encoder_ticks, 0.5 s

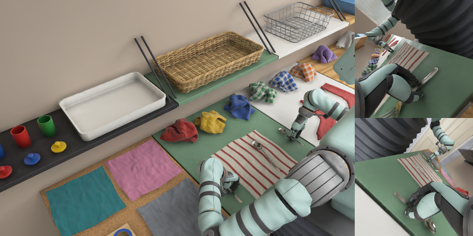R joints 0 30 6 110 105 -114 -35, 330 -285 12, 0 0 -100, 13 99 0, 16, tips 13 25 104, 18 54 105, 3 53 105. L joints 27 49 -41 108 103 -79 -38, 354 152 13, 0 0 -100, 20 98 0, 19, tips 12 -23 104, 17 -55 105, 4 -55 105. Torso joints 237. Base. Camera -76 790 1028, 57 -51 -65, -69 -73 -4
2049,2384,2119,3302,3239,750,1653,16,13,25,104,18,54,105,3,53,105,2359,2601,1581,3272,3218,1146,1613,19,12,-23,104,17,-55,105,4,-55,105,237,0,0,2048

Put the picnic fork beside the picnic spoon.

2049,2383,2119,3301,3238,751,1651,0,12,31,105,18,44,105,3,44,105,2359,2601,1581,3272,3219,1146,1613,6,13,-29,104,17,-48,105,4,-46,105,237,0,0,2048
